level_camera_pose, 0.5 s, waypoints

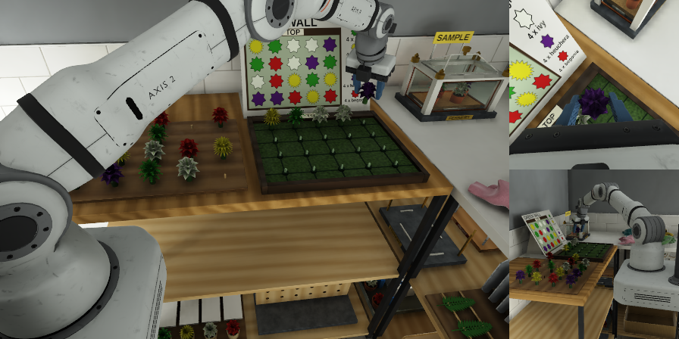R 322 372 826, 26 91 33, 79 0 -62, 51. Base. Camera 499, 1 62 78, 100 -2 0
R581593456526591533579500438051 B500500500

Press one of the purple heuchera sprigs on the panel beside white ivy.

R583594457527590534579500438040
